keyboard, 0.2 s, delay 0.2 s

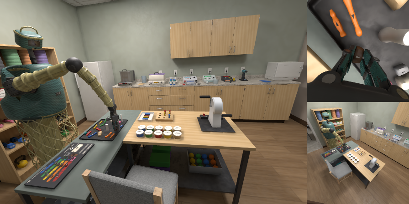R -434 672 1182, 0 100 0, -52 0 85, 25. Base. Camera 712, -2 33 94, 100 6 0

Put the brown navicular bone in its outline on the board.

> r4 x12
